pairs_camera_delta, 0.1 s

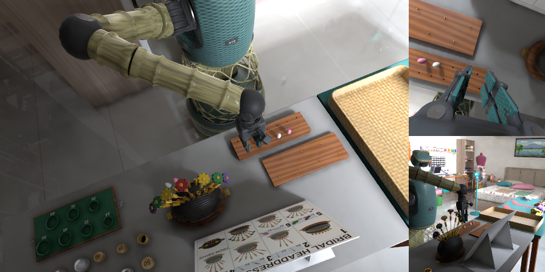R 163 21 939, 18 46 87, -93 37 -1, 30. Base. Camera 1001, -13 -42 -90

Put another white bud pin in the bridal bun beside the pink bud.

position x=+31 y=-2 z=+18 rotation rx=+2.1 ry=-2.7 rz=+0.2 | base forward=+0 left=+0 turn_left=+0.0
